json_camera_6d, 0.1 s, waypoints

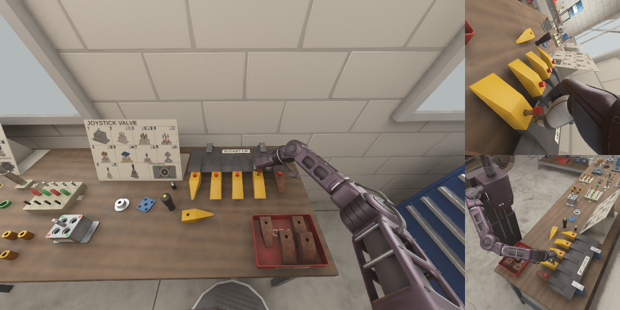R 122 67 691, -3 41 91, -100 -1 -3, 5, tips 12 27 105, 13 53 106, 6 37 56, -8 35 50, -18 34 45. Base. Camera 651, 0 -70 -71
{"arm": {"position": [0.122, 0.067, 0.691], "rotation": [0.001, 0.910, -0.415, -1.000, -0.011, -0.027], "gripper": 0.005, "thumb": [0.012, 0.027, 0.105], "index": [0.013, 0.053, 0.106], "middle": [0.006, 0.037, 0.056], "ring": [-0.008, 0.035, 0.050], "little": [-0.018, 0.034, 0.045]}, "base": [0.000, 0.000, 0.000]}

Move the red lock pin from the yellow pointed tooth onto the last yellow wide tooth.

{"arm": {"position": [0.122, 0.068, 0.693], "rotation": [0.002, 0.910, -0.415, -1.000, -0.011, -0.027], "gripper": 0.000, "thumb": [0.013, 0.032, 0.103], "index": [0.014, 0.047, 0.104], "middle": [0.005, 0.037, 0.056], "ring": [-0.008, 0.035, 0.050], "little": [-0.017, 0.034, 0.045]}, "base": [0.000, 0.000, 0.000]}
